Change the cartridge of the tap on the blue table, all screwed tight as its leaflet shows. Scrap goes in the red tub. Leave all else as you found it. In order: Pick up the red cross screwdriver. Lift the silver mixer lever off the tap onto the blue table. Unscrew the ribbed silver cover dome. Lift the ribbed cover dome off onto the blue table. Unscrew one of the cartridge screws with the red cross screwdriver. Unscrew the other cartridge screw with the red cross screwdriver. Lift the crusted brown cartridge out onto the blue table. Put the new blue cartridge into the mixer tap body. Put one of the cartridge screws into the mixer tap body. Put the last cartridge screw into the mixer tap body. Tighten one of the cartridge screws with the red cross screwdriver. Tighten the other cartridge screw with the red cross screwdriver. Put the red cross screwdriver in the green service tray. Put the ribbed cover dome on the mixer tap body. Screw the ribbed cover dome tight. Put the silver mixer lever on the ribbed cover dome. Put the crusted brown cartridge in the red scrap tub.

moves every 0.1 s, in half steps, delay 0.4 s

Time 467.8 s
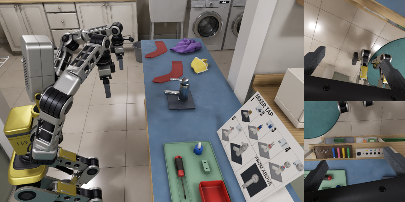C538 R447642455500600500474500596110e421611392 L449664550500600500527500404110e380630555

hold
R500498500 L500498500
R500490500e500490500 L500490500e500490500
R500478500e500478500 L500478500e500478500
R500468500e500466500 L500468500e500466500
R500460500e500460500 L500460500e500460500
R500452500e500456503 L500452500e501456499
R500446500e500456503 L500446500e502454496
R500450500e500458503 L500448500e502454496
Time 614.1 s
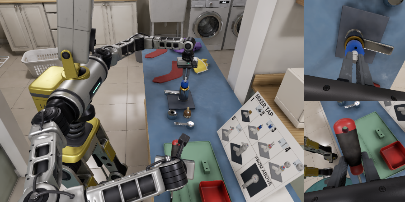C538 R517653366513571570598500482029e440617308 L546678534500600500400500496009e477629551

hold
hold
L500514500
L500528500
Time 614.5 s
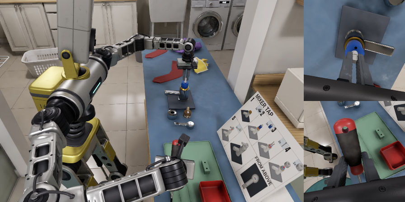C538 R517653366513571570598500482029e440617308 L547680534500600500400500496009e477630551

L500528500
L501516499
hold
L500506500
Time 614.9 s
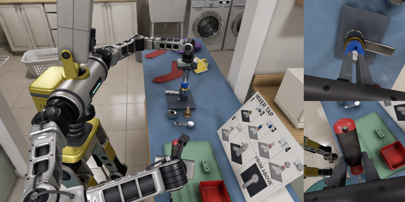C538 R517653366513571570598500482029e440617308 L547682534500600500400500496009e477630551

hold
hold
L500506500500500500511
hold
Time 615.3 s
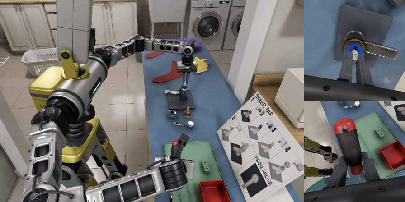C538 R516653366513571570598500482029e440617308 L547685534500600500400500496009e477631551

hold
hold
hold
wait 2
L500474492
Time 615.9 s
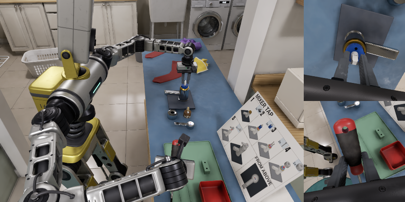C538 R517653366513571570598500482029e440617308 L547686534500600500400500496020e477631551

L501452477
L503456442
L505480411e530496480
L505514397
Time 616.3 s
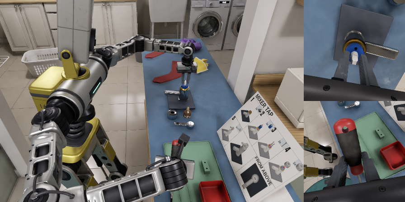C538 R517653366513571570598500482029e440617308 L546686534500600500400500496020e477631551

L505540400
L505558405
L504562414
L502552432
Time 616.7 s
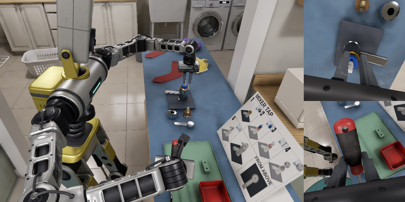C538 R517653366513571570598500482029e440617308 L547678520500600500400500496020e480630549

L502536452
L499518476
hold
L500500500
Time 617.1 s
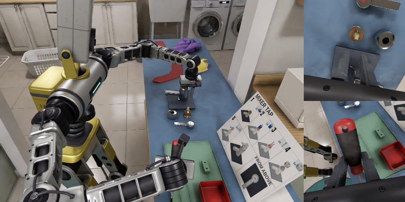C538 R517653366513571570598500482029e440617308 L548689502500600500400500496020e488635541

hold
L501504499500498500500
L502522490500494500500
L504542480500492500500
L504558477500492500500
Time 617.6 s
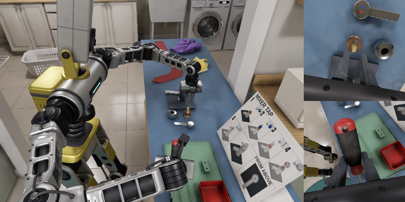C538 R517653366513571570598500482029e440617308 L548694496500600500400500496020e490637538

L504562480500492500500
L500552489500494500500
L499536496
L500518500
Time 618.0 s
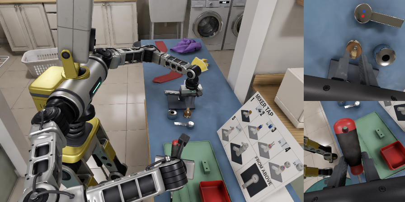C538 R517653366513571570598500482029e440617308 L549700493500600500400500492020e491639537

hold
hold
L500500500
L500500500500500500480
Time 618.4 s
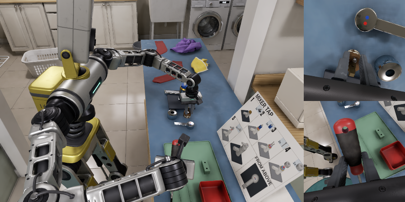C538 R517653366513571570598500482029e440617308 L549710491500600500401500489020e492644534

hold
hold
hold
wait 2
L500482500
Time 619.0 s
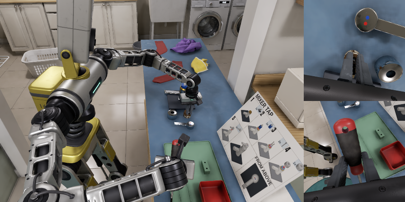C538 R517653366513571570598500482029e440617308 L549710491500600500401500489008e492644534

L500462500
L501450501
L500450503e500478508
L498444504e503470509
L500436508e498474510
L499426528500502500500e492470518
